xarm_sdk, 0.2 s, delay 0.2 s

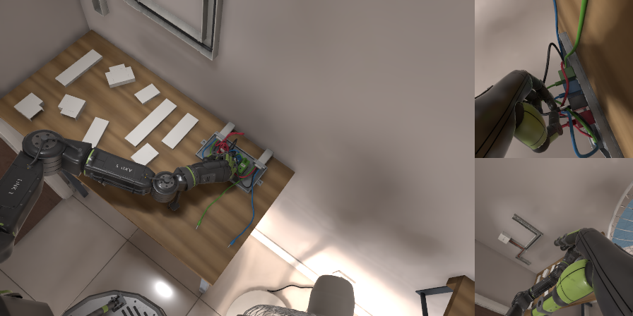R 307 -169 384, -11 99 -1, 99 11 -1, 96, tips 15 -12 123, 21 106 124, 4 106 125, -13 107 122, -28 104 102. L 655 236 62, 79 52 -34, -57 82 -7, 0, tips 17 -37 106, 19 -54 109, 6 -45 63, -10 -43 56, -22 -41 51. Base. Camera 321 -88 1043, 33 27 -90, 80 -59 11
right.set_servo_cartesian([307.0, -168.7, 383.9, -133.6, -88.9, 50.1])
right.set_gripper_position(850)
right.move_thumb(14.9, -12.0, 123.1)
right.move_index(21.1, 105.6, 124.2)
right.move_middle(3.9, 106.3, 125.3)
right.move_ring(-12.5, 106.7, 121.6)
right.move_little(-28.1, 104.4, 102.2)
left.set_servo_cartesian([654.6, 235.7, 62.4, -167.9, 69.7, -133.8])
left.set_gripper_position(0)
left.move_thumb(17.0, -37.4, 106.2)
left.move_index(19.0, -53.7, 108.8)
left.move_middle(6.3, -44.8, 62.6)
left.move_ring(-10.2, -43.3, 55.9)
left.move_little(-21.8, -41.4, 50.8)
base.move(0.0, 0.0, 0.0)

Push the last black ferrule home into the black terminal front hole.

right.set_servo_cartesian([306.9, -168.8, 383.9, -136.9, -88.9, 53.3])
left.set_servo_cartesian([669.8, 240.3, 60.1, -168.3, 69.6, -134.2])
left.move_thumb(19.1, -52.5, 97.2)
left.move_index(22.0, -38.7, 97.9)
left.move_middle(6.2, -44.8, 62.7)
left.move_ring(-10.3, -43.5, 55.9)
left.move_little(-21.4, -41.4, 50.8)
base.move(-0.1, 0.0, 0.0)
